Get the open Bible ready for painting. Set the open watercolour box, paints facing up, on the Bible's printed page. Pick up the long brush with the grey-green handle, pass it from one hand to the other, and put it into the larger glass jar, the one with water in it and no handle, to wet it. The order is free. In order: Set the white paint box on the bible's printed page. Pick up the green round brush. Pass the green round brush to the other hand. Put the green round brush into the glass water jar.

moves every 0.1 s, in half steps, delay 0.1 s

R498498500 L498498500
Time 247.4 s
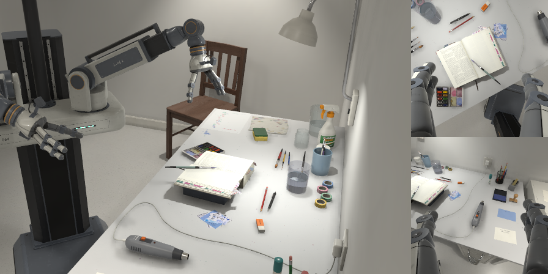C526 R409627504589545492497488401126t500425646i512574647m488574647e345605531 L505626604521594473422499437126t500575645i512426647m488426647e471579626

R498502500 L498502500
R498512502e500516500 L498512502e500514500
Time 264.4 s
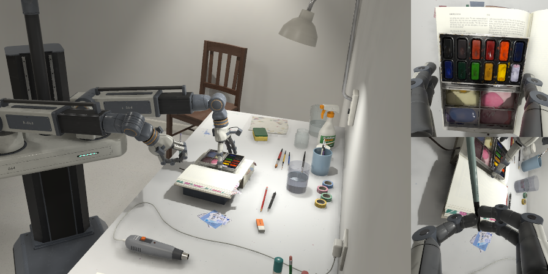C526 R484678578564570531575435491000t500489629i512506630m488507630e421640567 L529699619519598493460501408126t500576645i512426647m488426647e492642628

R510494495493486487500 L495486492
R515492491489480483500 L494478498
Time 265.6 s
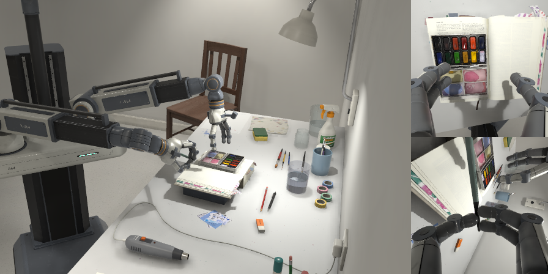C526 R496674573569552550534415541000t500489629i512506630m488507630e431645552 L520679611513597480451489414090t500557646i512450647m488449647e489626628

R517490491487474481500 L466484467483516509500t500492500i500512488m500512488
R515490491489478481500 L467484465483516507500t500491498i500512486m500512486
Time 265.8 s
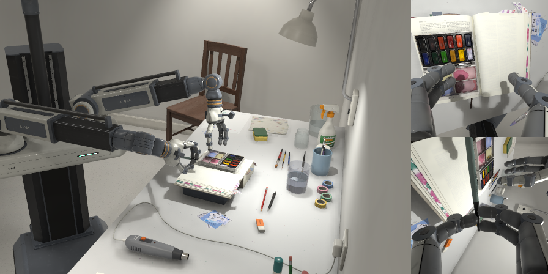C526 R498674572568549554523415548000t500489629i512506630m488507630e434646549 L516677607508596473446482418078t500553646i512458644m488457644e488625628

R511494493493484485500 L465484465481516507500t500491494i500511490m500511490
R506494496495490492500 L465484465481516509500t500491491i500510495m500511495
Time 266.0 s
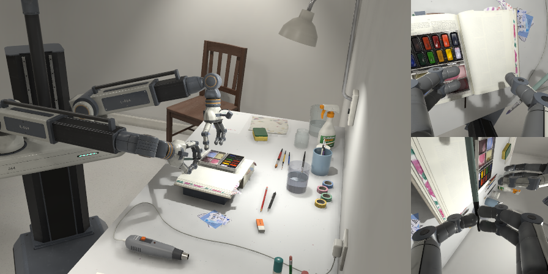C526 R500673571566547558512416553000t500489629i512506630m488507630e437647546 L513676604504594467442475423064t500548645i512466635m488466635e487625628

L464484467481516509500t500490488i500508499m500509499
R498496500 L465484465481516509500t500489489m500505500
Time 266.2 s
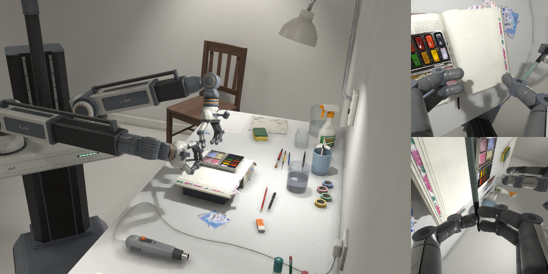C526 R501673570566546560507417555000t500489629i512506630m488507630e438647545 L509675599499592461438469428051t500541640i512472631m488472631e486625628

L465484465481516509500t500491493i500503500m500503500
L467484465483516509500t500493497
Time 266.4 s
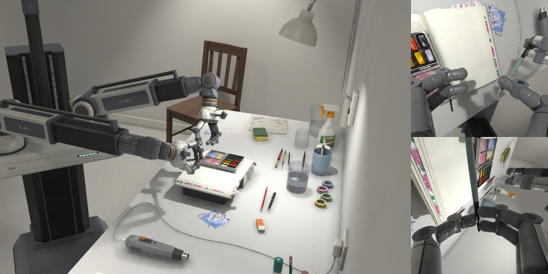C526 R501672570565546560507417556000t500489629i512506630m488507630e438647545 L505673596494589455435462434040t500534633i512476631m488477631e485625628

L468484468483516507500t500494500
L470486470483514507500t500495500
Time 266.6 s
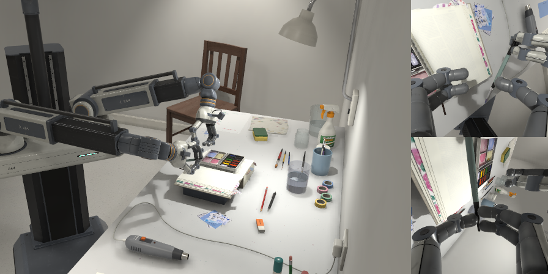C526 R501673570565546560507417556000t500489629i512506630m488507630e438647545 L502672591488586450432456441034t500529629i512477631m488478631e485626627

L474488476487512507500t500495499i500501499
L479490480490510505500t500494498i500503499m500502499
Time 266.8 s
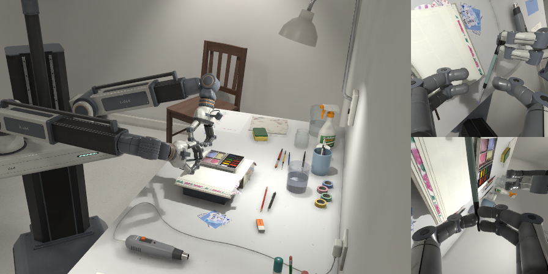C526 R501673570565546560507417556000t500489629i512506630m488507630e438647545 L499670588483582445430451448030t500525630i512478631m488478631e485626626

L485492487492506503500t500500499i500501500m500501500
L489494491494504502500t500501501i500500501m500499500
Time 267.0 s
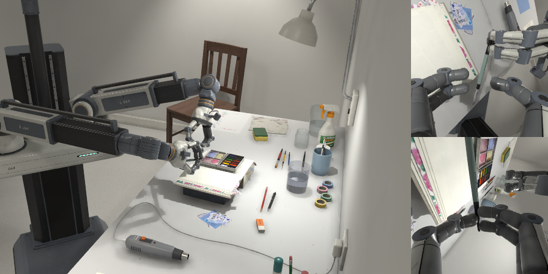C526 R501673570565546560507417556000t500489629i512506630m488507630e438647545 L496669586480580443429448452027t500522629i512478630m488478630e485627625

L492496495m500499500
Li500499500
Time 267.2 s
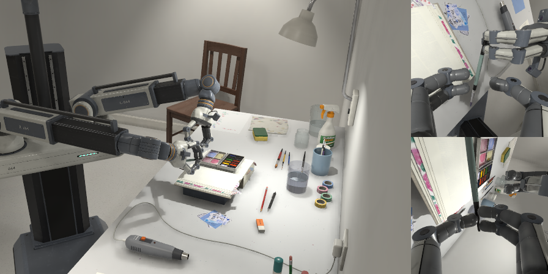C526 R501673570565546560507417556000t500489629i512506630m488507630e438647545 L495669585478578441429446455027t500523629i512479630m488479630e485627625

hold
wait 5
Rt500506497m500495498 L494506496498504498500t500498500i500501500
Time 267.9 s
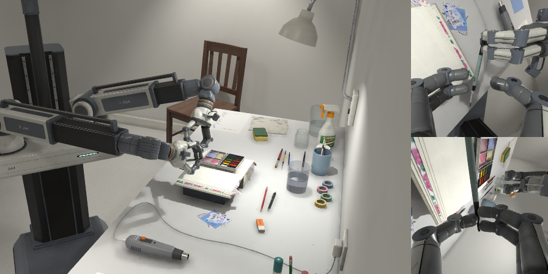C526 R501673570565546560507417556000t500489629i512506630m488507630e438647545 L495669584478578441429446455028t500523630i512478631m488478630e485627625

L491516491496506494500t500496498i500502499m500502499
L489526485495508488500t500499500i500501500m500501500
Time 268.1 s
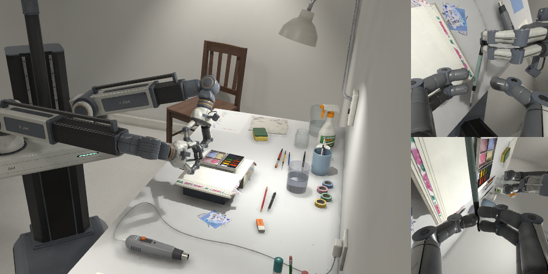C526 R501673570566546560507417556000t500489629i512506630m488507630e438647545 L495670584478578441428446456028t500523630i512478631m488478630e485628625

L490532479493510485500t500498499i500502499m500502499
L490532477493508489500t500496499i500503499m500503499
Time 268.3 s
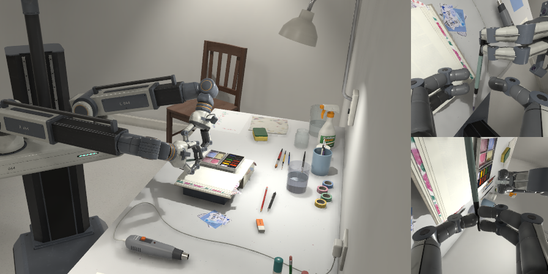C526 R501673570565546560507417556000t500489629i512506630m488507631e438647545 L494673582479578440425448459024t500521629i512479630m488479630e483631624

L490528479494504494500t500495498i500504499m500504499
L489522483498502496500t500501501i500500501m500500501
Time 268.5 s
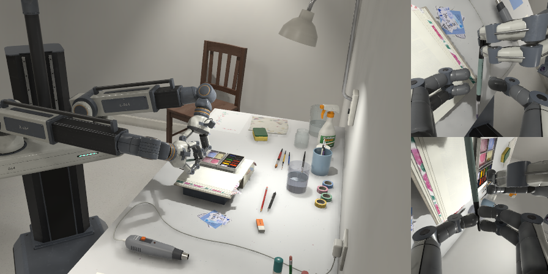C526 R501673570565546560507417556000t500489629i512506630m488507631e438647545 L493677580480577439421450463022t500520628i512480630m488480629e481634623

L493516485
hold
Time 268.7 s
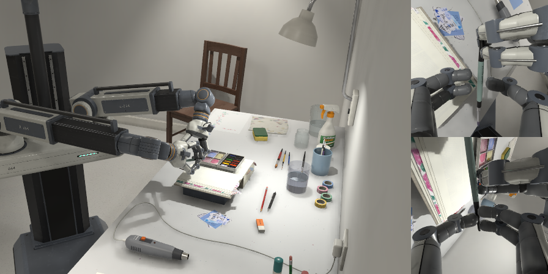C526 R501673570565546560507417556000t500489629i512506630m488507631e438647545 L492679578481576438420451464018t500517628i512482630m488482629e480637621

L498500498
Lt500496500i500504500m500504500
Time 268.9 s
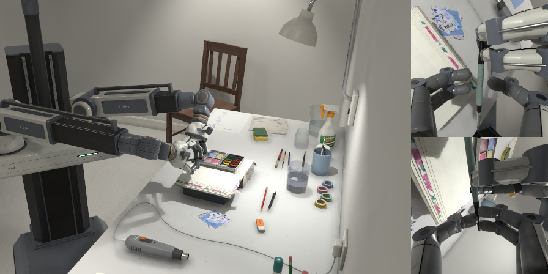C526 R501673570565546560507417556000t500489629i512506630m488507631e438647545 L492681577481577439420452464022t500520629i512481630m488481630e480638621

Rm500494496 Li500505500
Lt500496500i500505500m500505500
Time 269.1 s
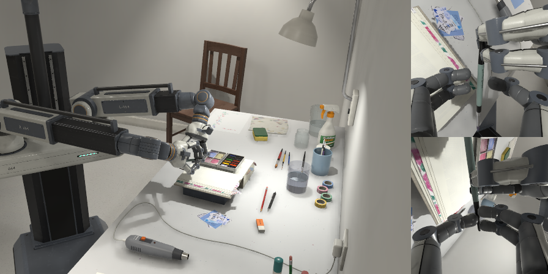C526 R501673570565546560507417556000t500489629i512506630m488507631e438647545 L492681577481577439420452464021t500520629i512481631m488481630e480638620

Lt500497500i500505500m500505500
Lt500497500i500505500m500505500
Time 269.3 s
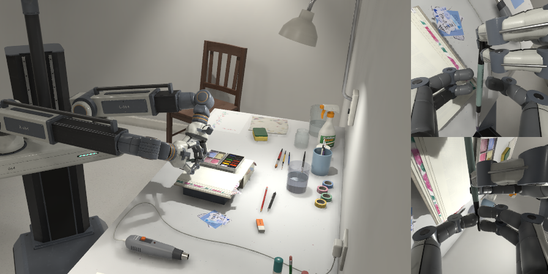C526 R501673570566546560507417556000t500489629i512506630m488507631e438647545 L492681577481577439420452464015t500516629i512485631m488484630e480638620

Lt500497500i500505500m500505500
Lt500497500i500505500m500505500
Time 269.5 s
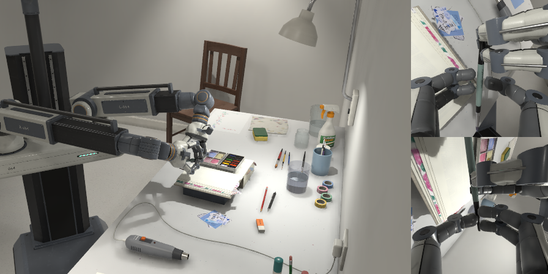C526 R501673570565546560507417556000t500489629i512506630m488507631e438647545 L492681577481577439420452464010t500515629i512488631m488487630e480638620

Lt500496500i500505500m500505500
Lt500499500i500500499m500505500
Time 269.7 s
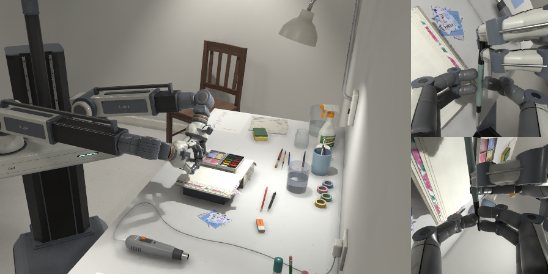C526 R501673570565546560507417556000t500489629i512506630m488507631e438647545 L492681577481577439420452464006t500513630i512490631m488490630e480638620

Lt500500499i500501499m500500499
Lt500498498i500503498m500501499
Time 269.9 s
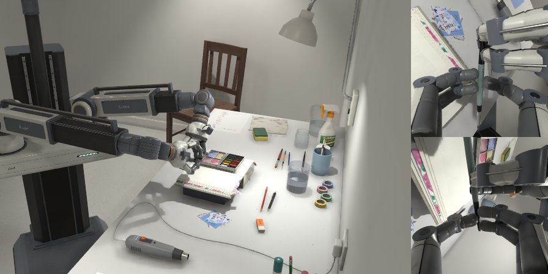C526 R501673570565546560507417556000t500489629i512506630m488507631e438647545 L492681577481577439420452464004t500513630i512491631m488492631e480638621

Lt500495497i500505498m500503498
Lt500494497m500504498
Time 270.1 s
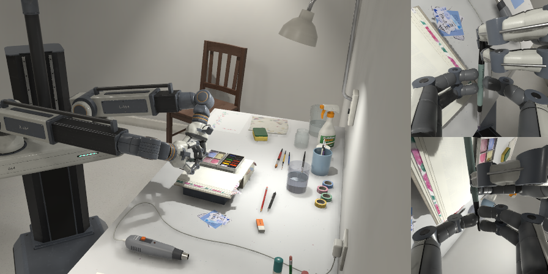C526 R501673570565546560507417556000t500489629i512506630m488507631e438647545 L492681577481577439420452464004t500513629i512491631m488491630e480638621

Li500505498m500504498
hold
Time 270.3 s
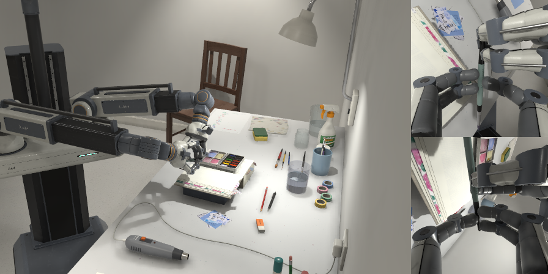C526 R501673570565546560507417556000t500489629i512506630m488507631e438647545 L492681577481577439420452464003t500512629i512492630m488492630e480638621

Lm500505498
hold
Rt500504497i500497498m500495497
Rt500502499i500499499m500498499
Rt500499500i500501500m500501500
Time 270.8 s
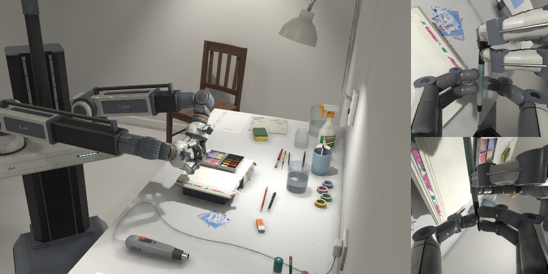C526 R501673570565546560507417556000t500489629i512506630m488507631e438647545 L492681577481577438420452464003t500512629i512492631m488492631e480638621

Rt500498500i500502500m500502500
Rt500496500i500504500m500503500
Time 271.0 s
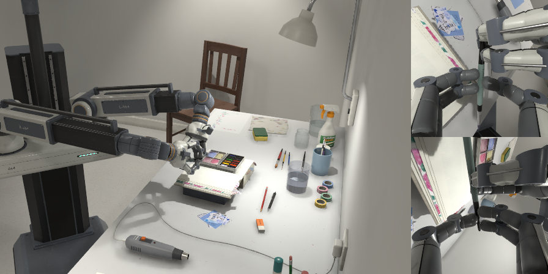C526 R501673570565546560507417556001t500489629i512506630m488508631e438647545 L492681577481577438420452464003t500512629i512492631m488492631e480638621

Rt500496500i500505500m500504499
Rt500494500i500508500m500507500
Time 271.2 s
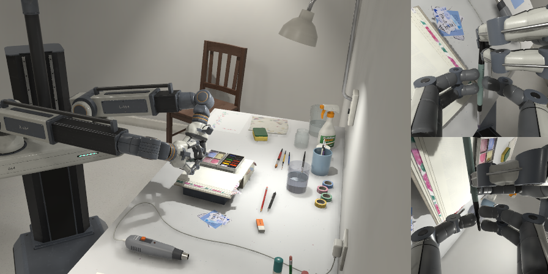C526 R501672570565546560507417556004t500487629i512508630m488509631e438647545 L492681577481577438420452464003t500512629i512492631m488492631e480638621

Rt500497500
Rt500499500m500504500
